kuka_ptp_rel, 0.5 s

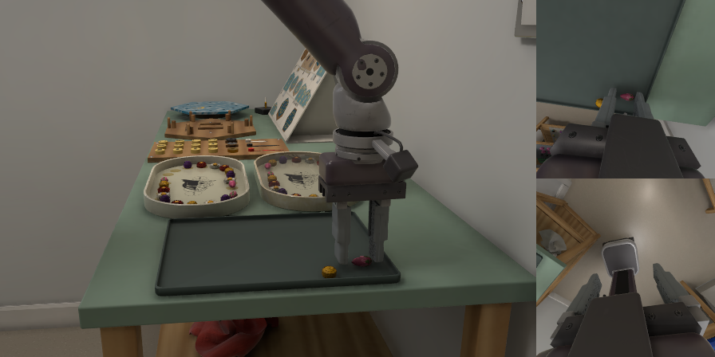R joints -17 14 14 128 0 23 17, 333 -106 234, 0 0 -100, 0 -100 0, 94. L joints 25 68 28 39 0 43 98, 529 410 26, 1 1 -100, 83 55 1, 33. Torso joints 813. Base. Camera 708 -193 304, -43 86 -28, 89 45 -1

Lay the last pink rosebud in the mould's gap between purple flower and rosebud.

L: PTP_REL {A1 0.15, A2 1.59, A3 -1.36, A4 -1.35, A5 0.01, A6 1.11, A7 -0.15}
